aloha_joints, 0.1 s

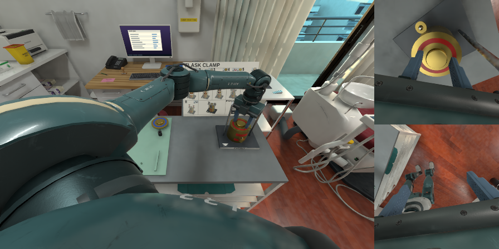R joints -14 134 42 94 -45 104 -148, 373 -303 476, 0 0 -100, 0 -100 0, 110. L joints 82 23 -89 59 -96 85 33, 591 168 107, 0 1 -100, -7 -100 -1, 51. Torso joints 490. Base. Head 42 45. Camera 90 54 541, 53 47 -71, 67 -74 0
[1.431, 0.396, -1.549, 1.036, -1.669, 1.483, 0.572, 0.46, -0.251, 2.339, 0.731, 1.638, -0.782, 1.807, -2.587, 1.00, 0.490, 0.000, 0.000, 0.000, 0.735, 0.785]

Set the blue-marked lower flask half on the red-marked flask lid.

[1.434, 0.401, -1.545, 1.044, -1.664, 1.487, 0.573, 0.46, -0.251, 2.338, 0.731, 1.638, -0.782, 1.807, -2.587, 1.00, 0.490, 0.000, 0.000, 0.000, 0.734, 0.785]
